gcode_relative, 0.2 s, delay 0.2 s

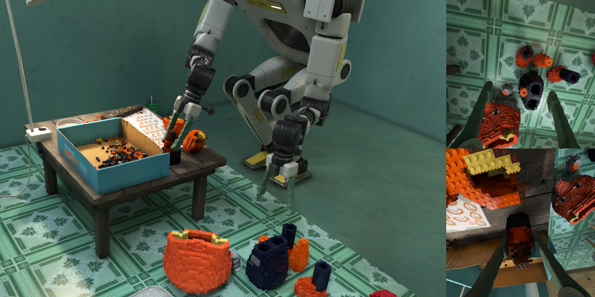R 720 102 365, 43 -2 -90, 6 100 0, 48. L 541 460 257, -1 0 -100, 0 100 0, 124. Camera 1496 1226 1017, -61 -67 -43, -77 64 9

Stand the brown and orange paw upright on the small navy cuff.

T1 G91 G1 X0.0 Y0.0 Z0.0 A0.0 B0.0 C0.0 S76.0
